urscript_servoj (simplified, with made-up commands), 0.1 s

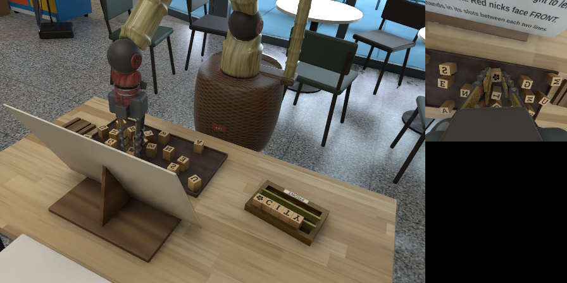R joints 9 20 34 80 0 46 -21, 635 -96 59, 0 0 -100, 20 -98 0, 25. Torso joints 177. Base. Camera 1265 405 668, -75 -30 -59, -42 90 7
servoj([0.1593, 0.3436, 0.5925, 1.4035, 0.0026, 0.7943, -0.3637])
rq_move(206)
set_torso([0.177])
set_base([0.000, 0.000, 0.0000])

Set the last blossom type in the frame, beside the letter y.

servoj([0.1570, 0.3141, 0.5691, 1.4073, 0.0019, 0.8447, -0.3521])
rq_move(254)
